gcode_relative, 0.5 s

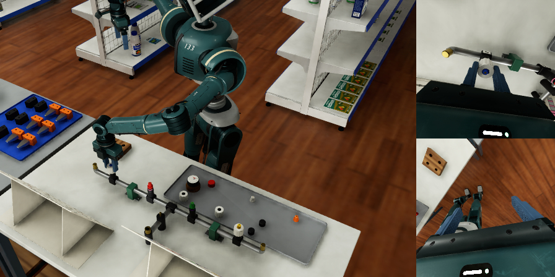R 300 -296 1226, 0 0 -100, 0 -100 0, 110. L 528 195 959, 0 0 -100, -55 83 0, 32. Base. Camera 721 1441 2127, -34 -68 -65, -90 44 1

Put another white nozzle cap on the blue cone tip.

T2 G91 G1 X0.4 Y0.1 Z-0.5 A0.0 B-0.5 C-58.8 S21.3
